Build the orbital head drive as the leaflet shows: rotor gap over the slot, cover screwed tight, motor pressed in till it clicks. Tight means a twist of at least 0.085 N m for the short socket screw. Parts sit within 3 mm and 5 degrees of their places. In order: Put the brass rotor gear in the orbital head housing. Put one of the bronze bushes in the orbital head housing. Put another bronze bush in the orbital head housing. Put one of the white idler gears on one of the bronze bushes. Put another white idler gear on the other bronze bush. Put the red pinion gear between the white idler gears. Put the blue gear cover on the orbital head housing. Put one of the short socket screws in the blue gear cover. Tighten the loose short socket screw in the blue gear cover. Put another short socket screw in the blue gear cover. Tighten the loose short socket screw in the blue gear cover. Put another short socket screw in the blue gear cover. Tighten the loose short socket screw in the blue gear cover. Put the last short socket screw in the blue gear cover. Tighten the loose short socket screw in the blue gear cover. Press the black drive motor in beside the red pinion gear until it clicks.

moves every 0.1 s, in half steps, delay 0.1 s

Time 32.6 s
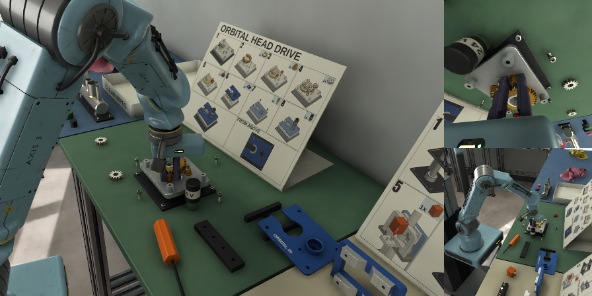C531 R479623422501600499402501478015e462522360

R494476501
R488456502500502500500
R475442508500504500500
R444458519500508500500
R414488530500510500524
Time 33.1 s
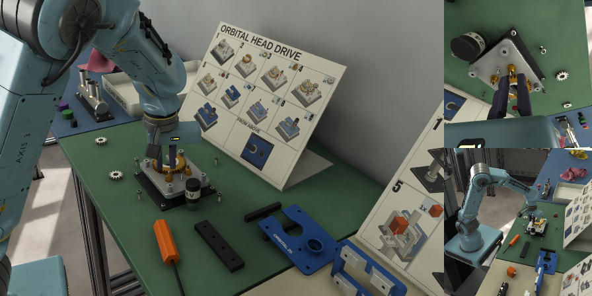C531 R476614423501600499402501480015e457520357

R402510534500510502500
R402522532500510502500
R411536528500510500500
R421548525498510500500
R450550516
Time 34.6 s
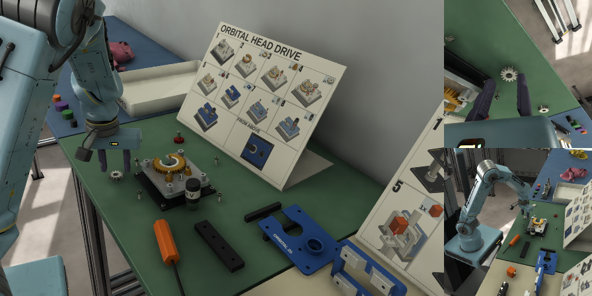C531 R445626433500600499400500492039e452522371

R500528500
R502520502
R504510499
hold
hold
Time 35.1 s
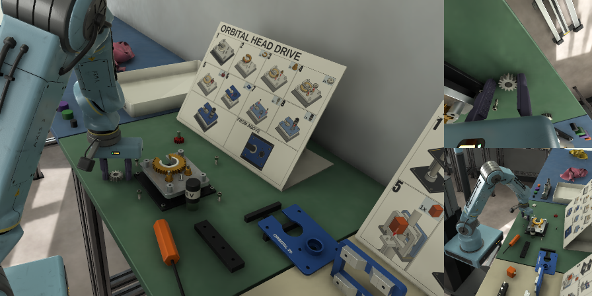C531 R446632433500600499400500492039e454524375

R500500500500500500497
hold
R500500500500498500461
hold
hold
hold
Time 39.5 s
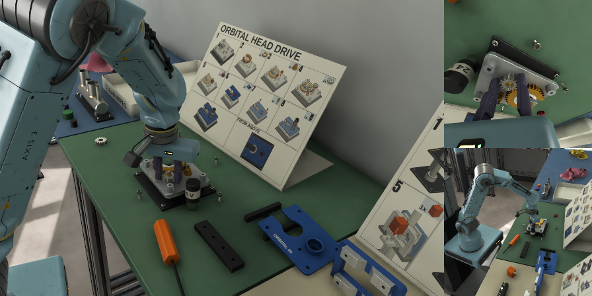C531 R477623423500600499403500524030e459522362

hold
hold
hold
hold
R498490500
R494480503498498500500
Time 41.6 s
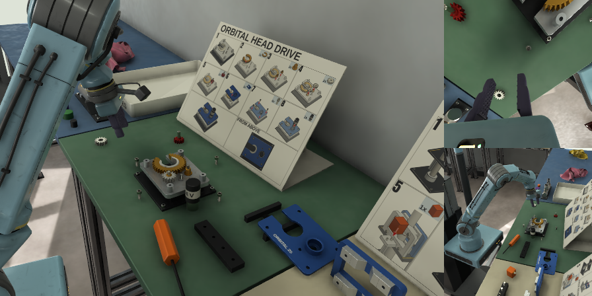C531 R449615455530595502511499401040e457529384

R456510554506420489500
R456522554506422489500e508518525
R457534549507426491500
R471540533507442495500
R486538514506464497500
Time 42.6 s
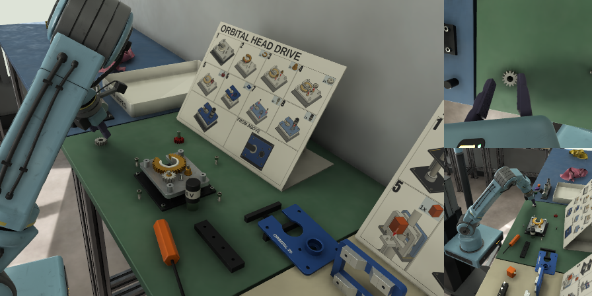C531 R436625469525591534581500442040e459535392

hold
R500516502
R498530502500498498500
R497530505
R494520503502500500500
hold
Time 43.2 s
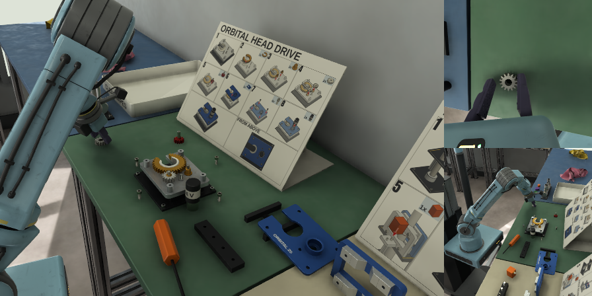C531 R436630470525591534582499442040e459537395

R500502500
hold
R500500500500500500497
hold
R500500500500500500461
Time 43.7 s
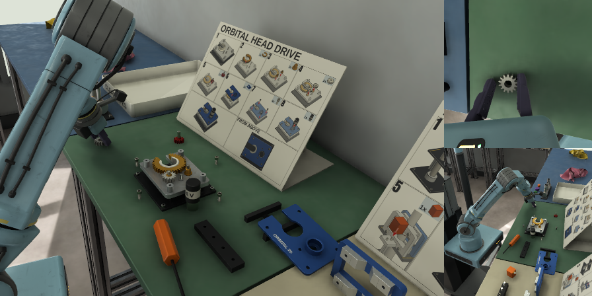C531 R435631470525590535581500442037e459538396

hold
hold
hold
hold
hold
R505482495500504500500
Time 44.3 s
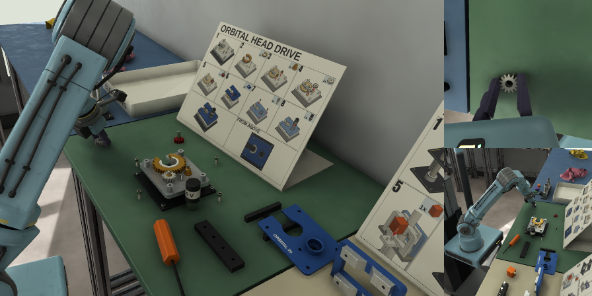C531 R435631470525590535581500442030e459538396

R516462487500510500500
R540454469500520500500
R561460454500530500500e507468444
R572468444500538500500
R572476442500540500500
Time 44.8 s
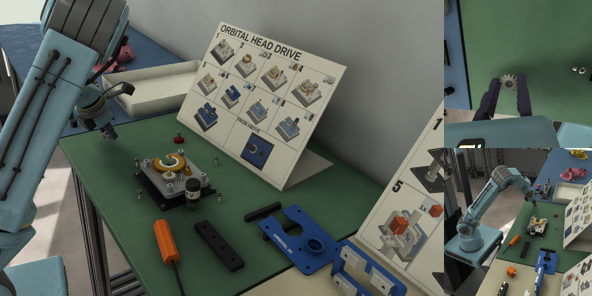C531 R443622464529590531573500431030e459532387

R566482447498538500500
R563484449498538500500
R561484450500538498500
R561484450500538498500
R561484450500538500500
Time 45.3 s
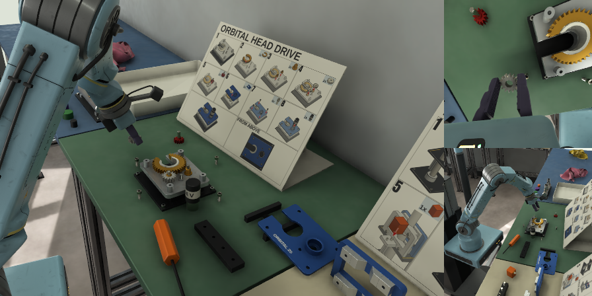C531 R462617450539590518543500410030e458525374

R563484449500538500500e503490467
R562482447500538500500
R566482447500538500500
R570488442500536500500
R570496442500534498500
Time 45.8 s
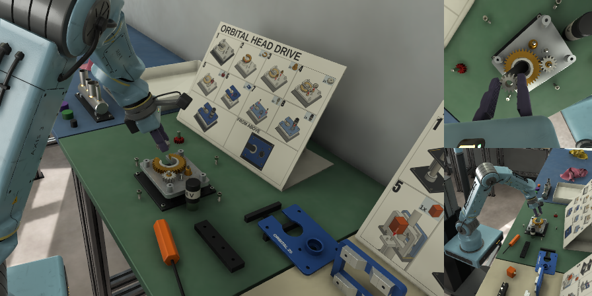C531 R479612436543590504508500400030e458522365

R554512455500526500500
R534524472500516500500
R514520488500508500500
hold
R500500500
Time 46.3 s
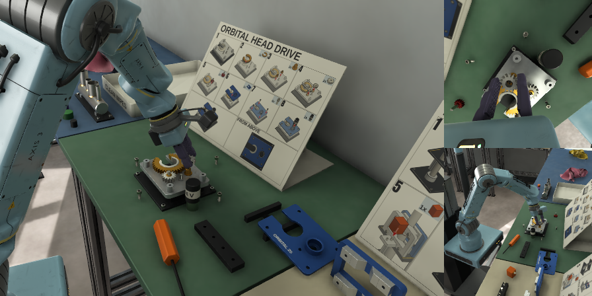C531 R491615426542590495487500401030e460522362

hold
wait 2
R500500500498500498500
R498502500
R498504502
R500508500
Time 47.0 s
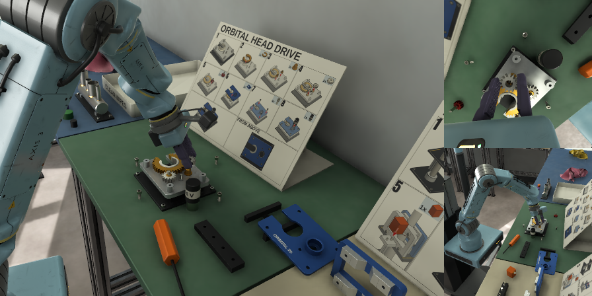C531 R491615426543590494487500401030e460522363

R502512500
R500514500
R500514500
R500512500
R500510500
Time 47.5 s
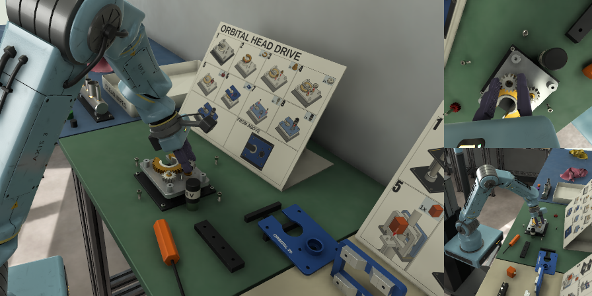C531 R491618426543590494487500401030e462524364

R500506500
R500504500
hold
hold
hold
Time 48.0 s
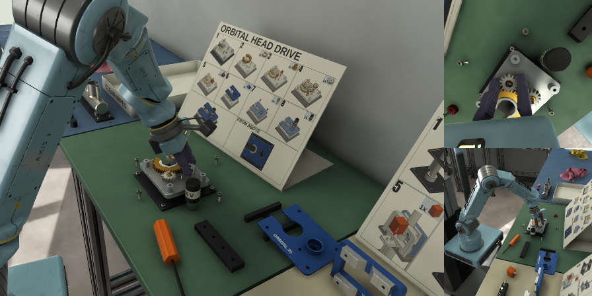C531 R491620426543590494487500401030e462524365

R500506500
R500510500
R500508500
hold
hold
R500500500500500500510
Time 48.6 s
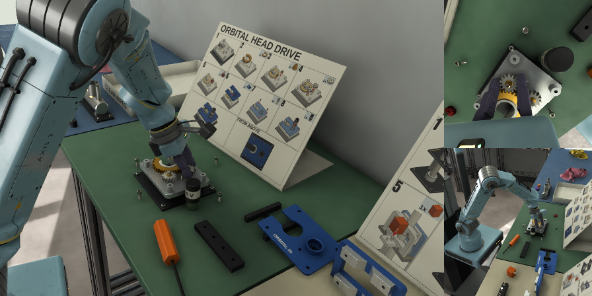C531 R491621426543590494487500401030e463525365

R500500500500500500504
hold
hold
hold
hold
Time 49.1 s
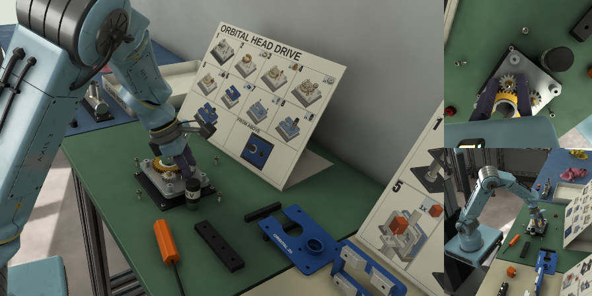C531 R491622426543590494487500401035e463525365

R500490500
R498478500
R497466517500490500500
R496460537500480500500
R493470556500472500500e507506507
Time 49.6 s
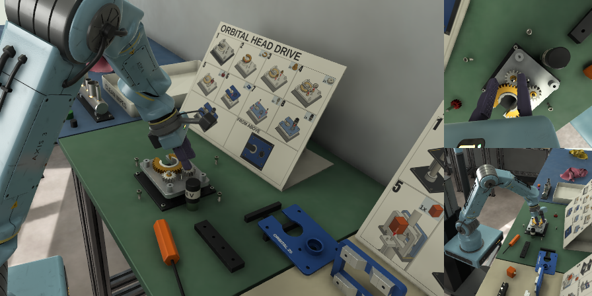C531 R491616428543590496492500400035e461523364

R491486568500466500484
R491496572500464500500
R489498569500464500500
R490500564500464500500
R492502564500464500500
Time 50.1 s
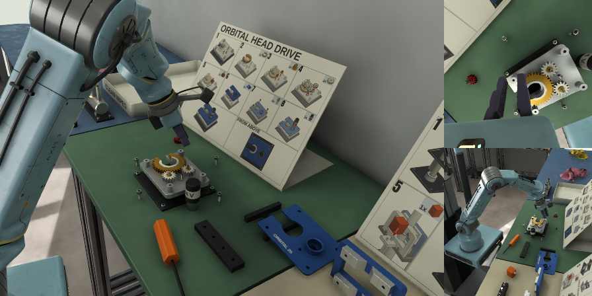C531 R488613446542590510524499403019e465527369

R490500562500464500500
R490500564500464500500
R490502564502464500500
R488504567502464500500
R489510569500466500500e526536536
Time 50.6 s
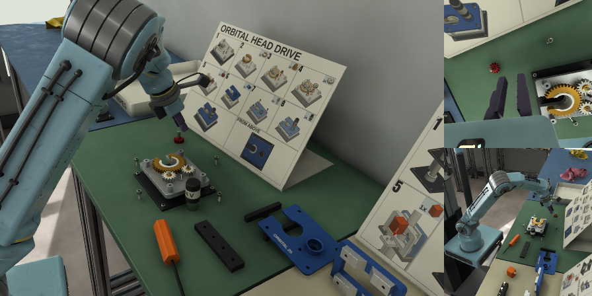C531 R485613463537590523555499416019e470533377

R489518571500468500500e529542542
R492526552500474500500
R493528530502484500500
R496520515502492500500
R499508504
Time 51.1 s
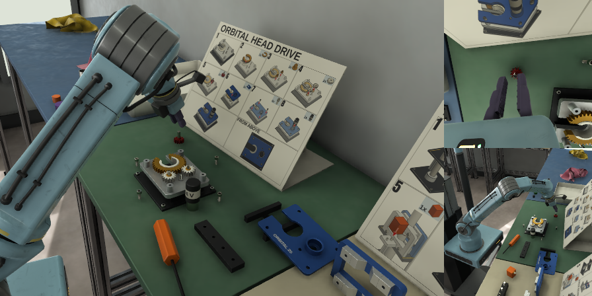C531 R483619477530590531572499431019e475542386

hold
R502500500
hold
hold
R498516500
R498530500
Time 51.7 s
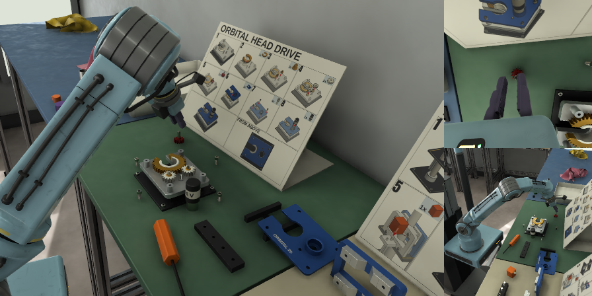C531 R483619477530590531573499431019e476542386

R498532500
R500526498
R498520500
R496516503
hold
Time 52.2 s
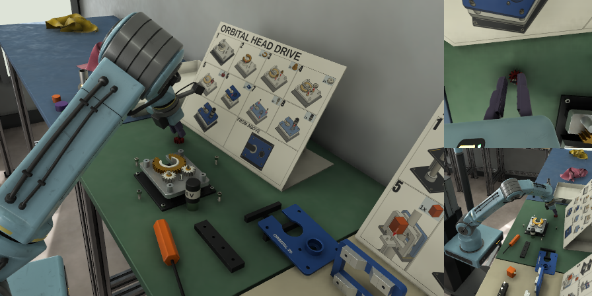C531 R482626477530590531573499431019e477545389

hold
R500502500500500500495
hold
hold
hold
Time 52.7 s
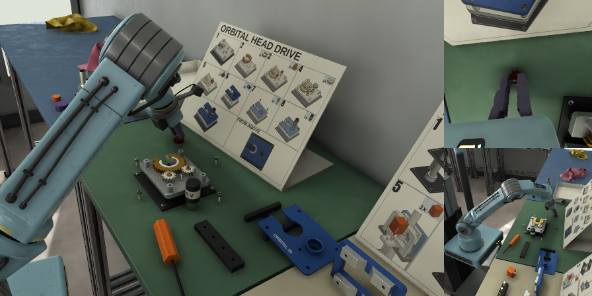C531 R482627478531590532573499431014e477545389

R500502500500500500487
hold
hold
R502502500
hold
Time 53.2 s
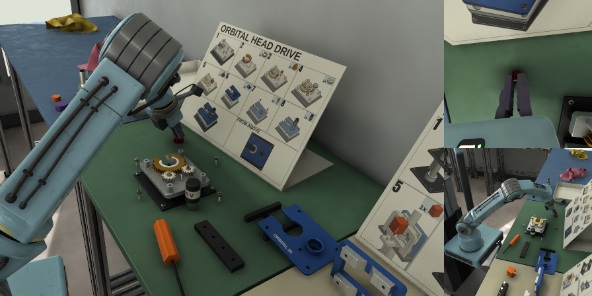C531 R482627478531590532573500431007e476545389

hold
R501484496
R504466485500498500500
R505452457
R509450430500498500500e496454426
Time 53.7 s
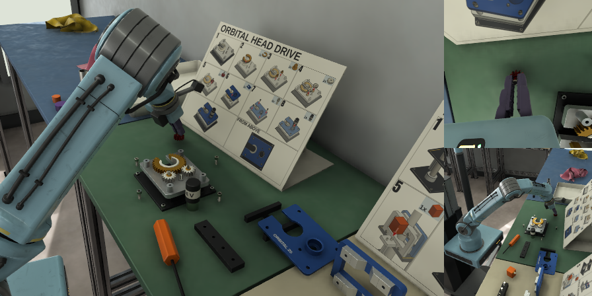C531 R482623475530590532573500432007e476543387

R508456412500498500500
R511466403500496500500
R511468401500496500500
R511470401498496502500
R511472401498496502500
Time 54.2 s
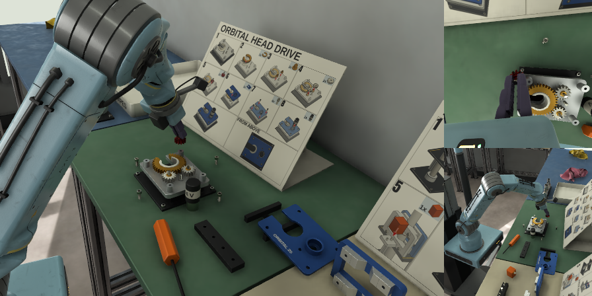C531 R485612451530590533575500434007e472529364

R511476401500496500500e448458415
R511488403e445462424
R508506414500498500500e460476440
R509526444e483492468
R504536473e502502498
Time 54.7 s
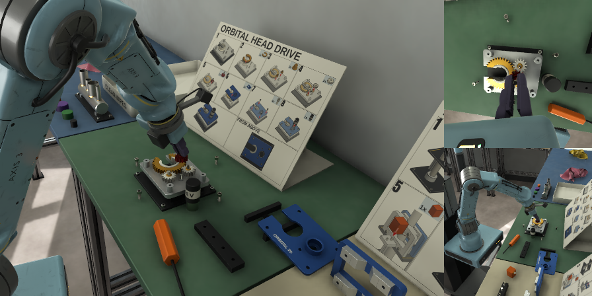C531 R488610426528590534577500436007e461520343

R499528494e508504509
R500510498e503500506
R500500500500498500500e500500502
hold
R500500500
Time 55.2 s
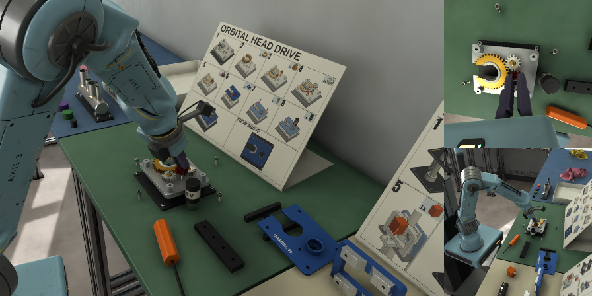C531 R488614424528590534578500437007e461520343

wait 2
R500502500
R500504500498500500500
R500506500
R500506500
R500508500
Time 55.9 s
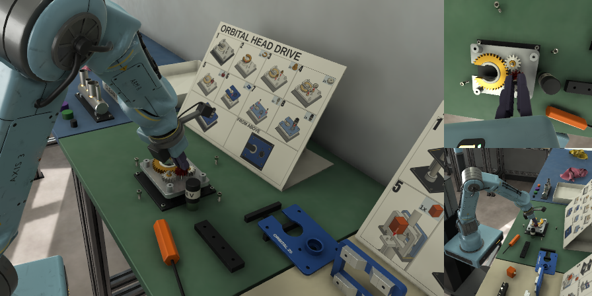C531 R488615424528590533578499437007e462520343

R500510500
hold
hold
hold
R500506500
R500512500
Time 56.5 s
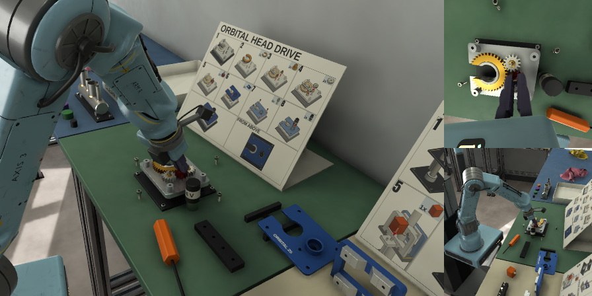C531 R488617424528590533578499437007e462520344

hold
R500502500500498500500
R500500500
hold
R500500500500500500510
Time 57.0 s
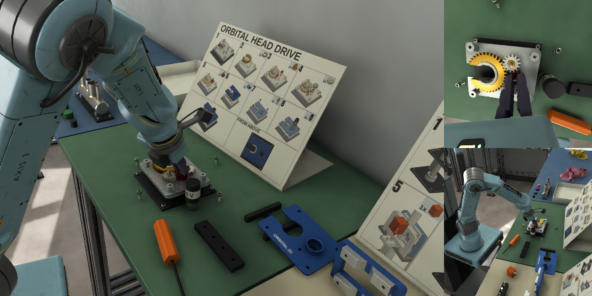C531 R488618424527590533578499438007e463521345

R500500500500500500504
hold
hold
hold
hold
R502490500
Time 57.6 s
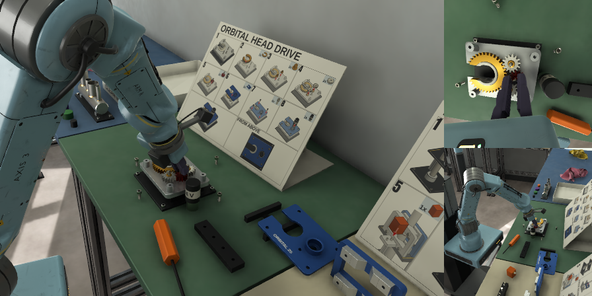C531 R488618424527590533578499438011e463521345

R502478498
R505454495500504500500
R515438490500510500500
R540452471502516502500
R567474453502520502532
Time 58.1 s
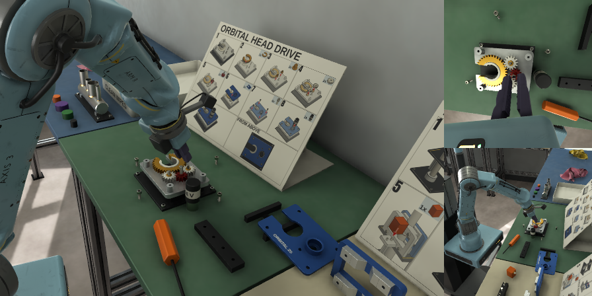C531 R491608422529590532575499434011e459519340

R582496442502524502500
R584508440503528504500
R584516440503530504500
R586516440503530504500
R582516440503530504500
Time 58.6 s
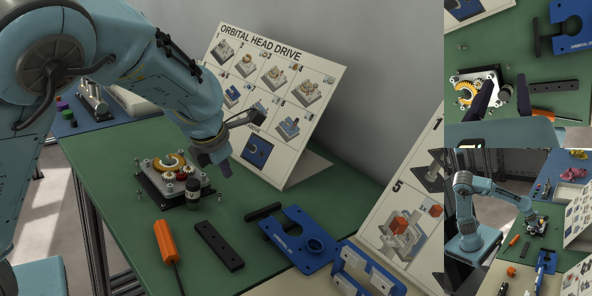C531 R513608407533590527557504418043e462520332

R582516440503532504500
R582518440503532504500
R580518441503530504500
R582518440503528504500
R582518440503526504500
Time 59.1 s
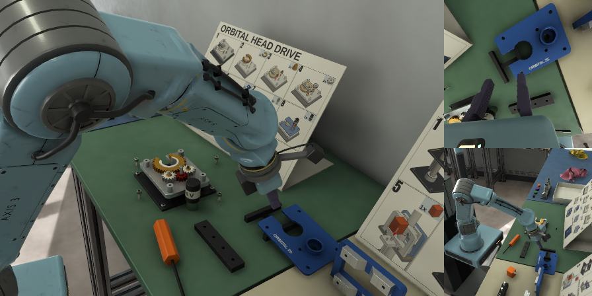C531 R535613392536591519531508405043e471525327

R578524443503524504500
R571532448503522504500
R549536464500516502500e538530486
R525534482500508500500e525522494
R509520494
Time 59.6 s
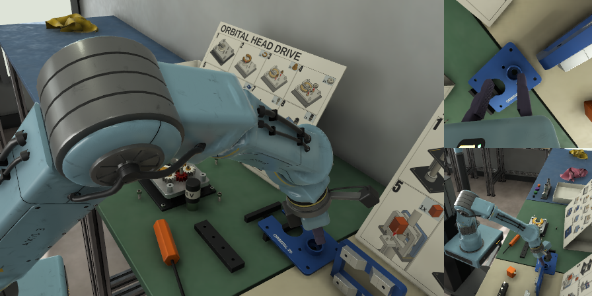C531 R552621379536592514512510401043e482534322

hold
R500500500500500500500
R500500500
hold
hold
R500494500500504500500
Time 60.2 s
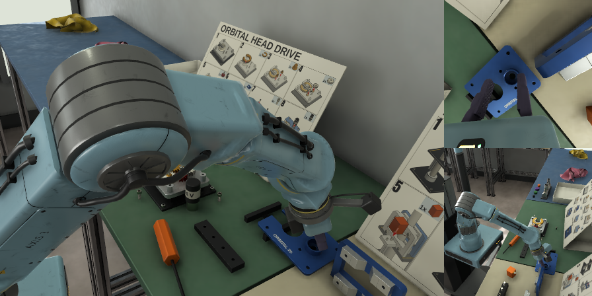C531 R553622379537592514511511401043e484535322

R498486500500510502500
R496488499498516502500
R494496499498520502500
R492502499499524504500
R492506499499524504500
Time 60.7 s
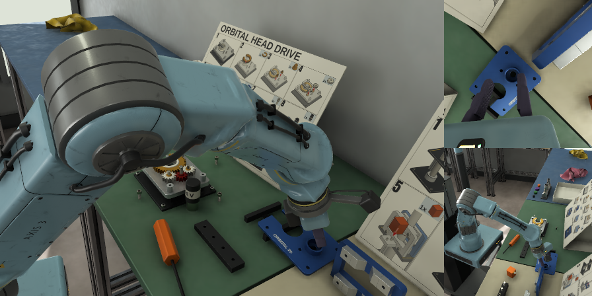C531 R552621379536593509498510401043e482533325

R496508499498518502500
R498508498500510502500
R500506500500506502500
hold
hold
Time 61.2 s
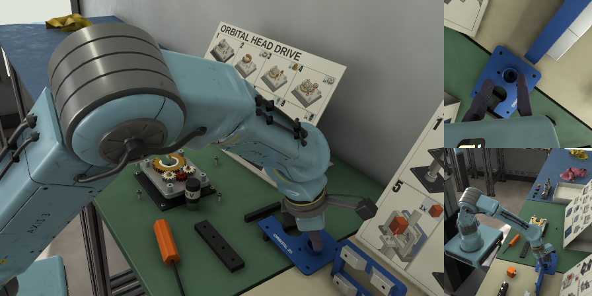C531 R551622378535594504485509402043e482533329

R500500498
hold
hold
R500516500
R500532500
R501532504
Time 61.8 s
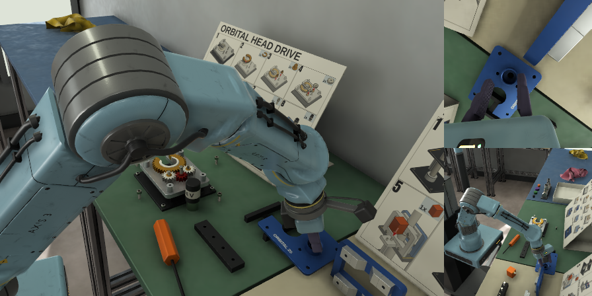C531 R551625378535594504485509401043e483533329

R501520506
R501510504
hold
hold
R500500500500500500496
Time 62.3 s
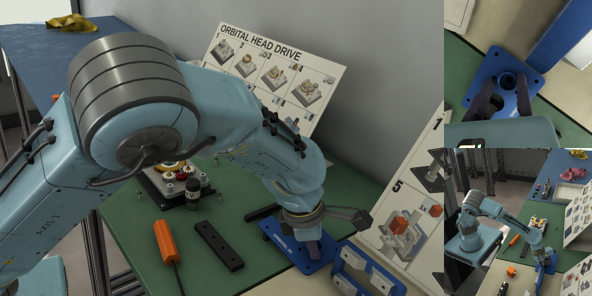C531 R551629379535594504486509401043e485535330

hold
hold
hold
R500500500500500500461
hold
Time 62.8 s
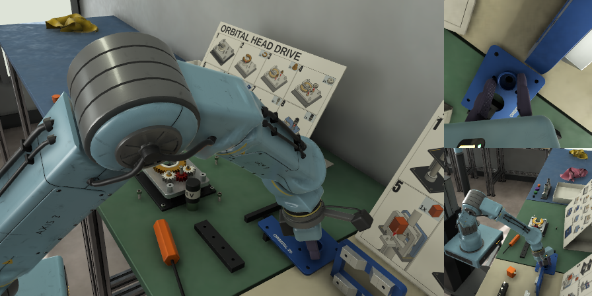C531 R551629379535594504486509401037e485535330

hold
hold
hold
hold
R494482503
R485462508
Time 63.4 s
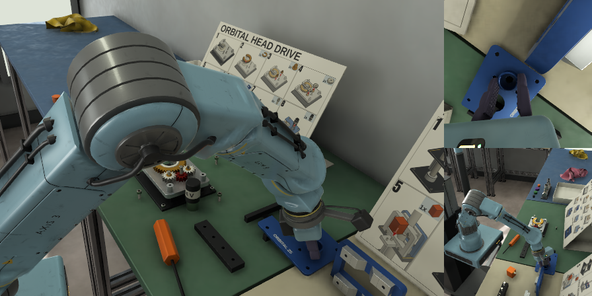C531 R551629379535594504486509401032e485535330

R463452524498500498500
R442454540498502498500
R423460553498502498500
R416466556495500497500
R416472556495502497500e451470534
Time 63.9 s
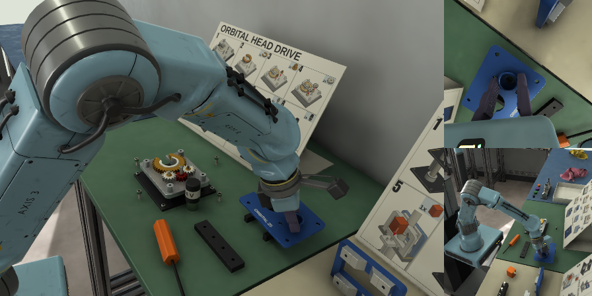C531 R539618387536593502485508401032e474527335

R416472556496502499500e452474532
R418472556496502499500e453476534
R416472558495502497500e451480534
R414472556495502497500
R416474556495500497500
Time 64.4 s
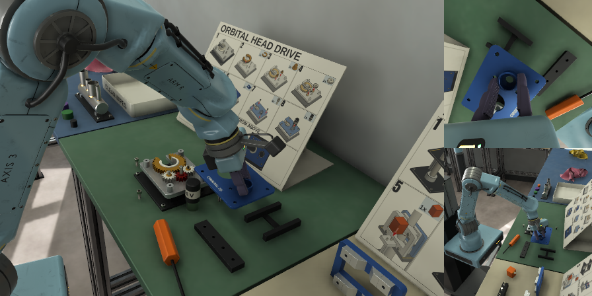C531 R517610401539592497483504401032e460520344

R416474556496500499500
R414478556496502499500
R419494553498502498500
R429510548498500498500
R452528532498500498500
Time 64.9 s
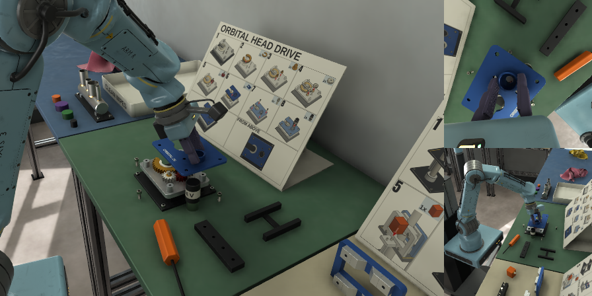C531 R493605416542591493482500402032e451517353

R478536514
R496526503
hold
hold
R500500500
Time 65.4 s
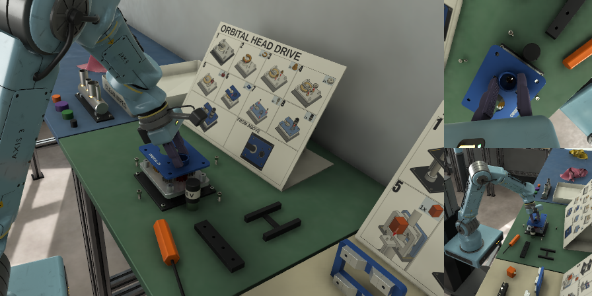C531 R487611420542590492482499402032e454519358

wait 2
R500500500
R500502500
R498504500
R498506500
R500510500
R500514500
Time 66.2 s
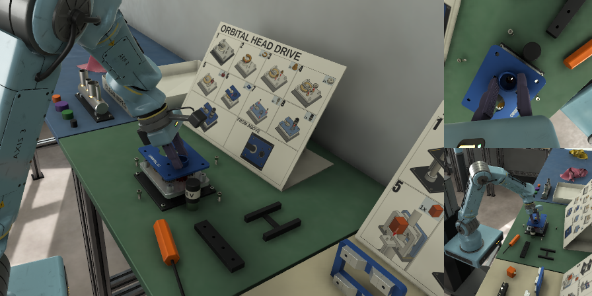C531 R487612420542590492482499402032e455519358

R500514500
R500512500
R500508500
R500506500
hold
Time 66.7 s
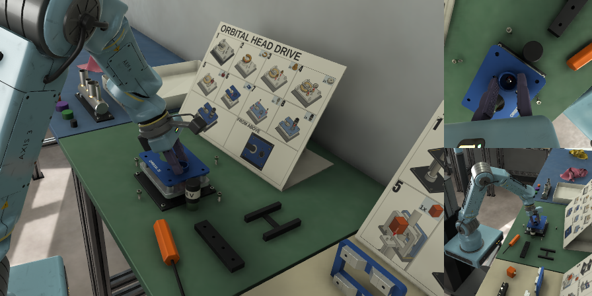C531 R487616420542590492482500402032e457520360

R500502500
hold
hold
R500502500
R500506500
hold
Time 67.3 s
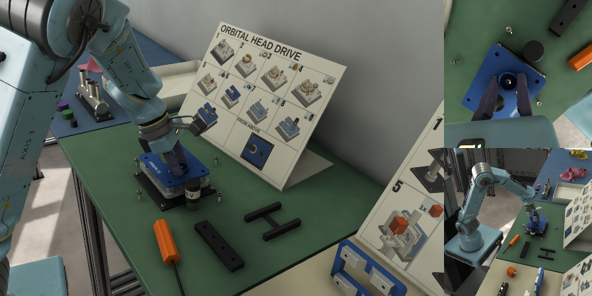C531 R487617420542590492482499402032e457521360

hold
hold
R500502500500500500510
R500502500500500500504
hold
